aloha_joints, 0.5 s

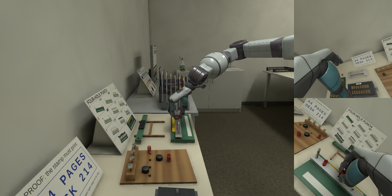R joints 106 85 -98 120 50 -48 52, 627 -442 94, 1 0 -100, 100 -2 1, 8, tips 21 44 153, 33 74 155, 9 70 154. L joints 136 41 -72 100 76 -103 61, 725 149 589, 0 0 -100, -99 -12 0, 119, tips 22 14 152, 30 -130 154, 6 -130 154. Torso joints 451. Camera 868 541 479, -7 -96 -26, -100 8 -4
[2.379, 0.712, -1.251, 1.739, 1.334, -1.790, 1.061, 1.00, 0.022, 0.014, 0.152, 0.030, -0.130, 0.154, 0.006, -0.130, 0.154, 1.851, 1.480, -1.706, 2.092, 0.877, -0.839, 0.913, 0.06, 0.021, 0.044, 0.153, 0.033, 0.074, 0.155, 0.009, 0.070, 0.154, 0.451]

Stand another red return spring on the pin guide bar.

[2.379, 0.712, -1.252, 1.738, 1.334, -1.790, 1.061, 1.00, 0.022, 0.014, 0.152, 0.030, -0.130, 0.154, 0.006, -0.130, 0.154, 1.842, 1.472, -1.708, 2.082, 0.880, -0.837, 0.911, 0.00, 0.021, 0.048, 0.152, 0.033, 0.071, 0.154, 0.009, 0.068, 0.153, 0.451]
